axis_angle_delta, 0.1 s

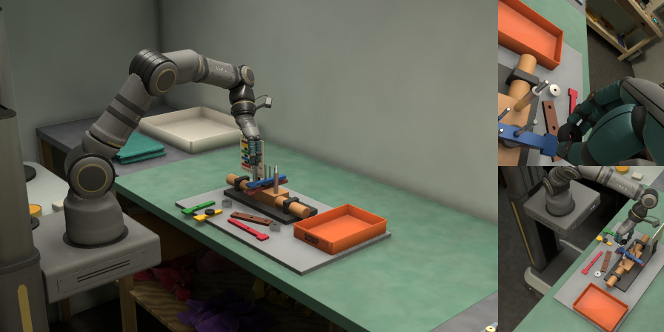R 476 -69 148, 0 0 -100, -47 -88 0, 18, tips 14 23 105, 20 54 106, 5 53 106. Base. Camera -522 -1301 711, 59 73 -34, 78 -63 -1

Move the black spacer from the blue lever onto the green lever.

position: -3.9 2.9 -3.2; rotation: 0.00 0.00 1.00 10.5; gripper: 0.3; thumb: 0.1 1.4 -0.4; index: -0.1 -0.8 -0.2; middle: 0.0 -0.8 -0.3
base: 0.0 0.0 0.0
